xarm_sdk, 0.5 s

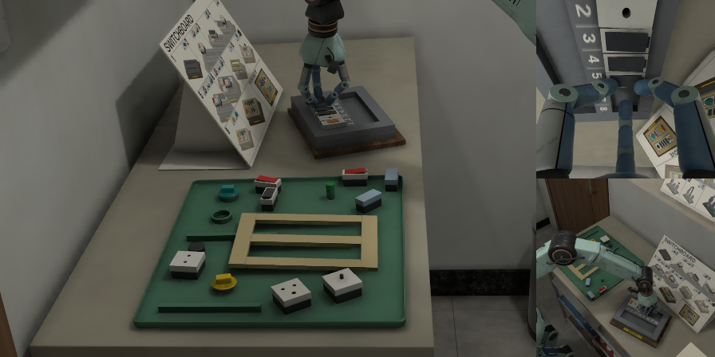R 455 -429 72, 10 -12 -99, 97 -20 12, 23, tips 0 -19 145, 16 11 144, -18 10 146. Base. Camera 293 1327 770, 15 -88 -45, -99 -12 -9
arm.set_servo_cartesian([455.3, -429.3, 72.2, 173.1, 5.7, 77.5])
arm.set_gripper_position(138)
arm.move_thumb(0.0, -19.0, 144.5)
arm.move_index(15.5, 11.5, 144.3)
arm.move_middle(-17.5, 10.1, 145.9)
base.move(0.0, 0.0, 0.0)

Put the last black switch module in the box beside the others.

arm.set_servo_cartesian([471.0, -358.9, 107.8, 175.2, 4.8, 84.5])
arm.set_gripper_position(225)
arm.move_thumb(0.0, -29.0, 146.4)
arm.move_index(24.8, 14.4, 146.3)
arm.move_middle(-24.2, 13.8, 146.1)
base.move(0.2, -0.1, 0.0)
